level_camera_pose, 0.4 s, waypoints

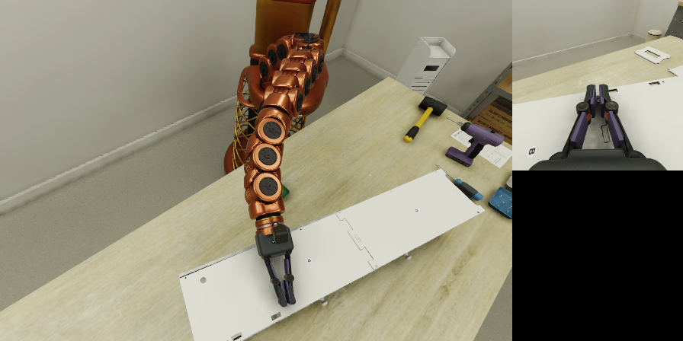R 92 545 80, 22 30 -93, -97 0 -23, 5. Camera 1475, 5 81 58, 100 -6 0
R523636270522530407403500477005

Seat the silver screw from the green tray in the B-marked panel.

R523637270522530407403500477020
